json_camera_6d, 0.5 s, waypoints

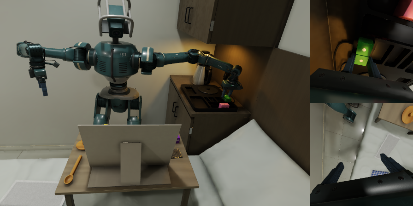R -601 -73 1023, -7 89 45, 59 40 -70, 110. L 511 -51 1372, -9 76 64, -99 0 -14, 35. Base. Camera 1494, 7 -89 -45
{"right": {"position": [-0.601, -0.073, 1.023], "rotation": [0.802, -0.220, 0.556, 0.594, 0.399, -0.699], "gripper": 0.110}, "left": {"position": [0.511, -0.051, 1.372], "rotation": [0.106, 0.650, -0.753, -0.990, -0.001, -0.141], "gripper": 0.035}, "base": [0.000, 0.000, 0.000]}

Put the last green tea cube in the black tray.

{"right": {"position": [-0.602, -0.072, 1.024], "rotation": [0.802, -0.221, 0.555, 0.593, 0.399, -0.700], "gripper": 0.110}, "left": {"position": [0.511, -0.053, 1.371], "rotation": [0.098, 0.650, -0.754, -0.991, -0.005, -0.133], "gripper": 0.041}, "base": [0.000, 0.000, 0.000]}
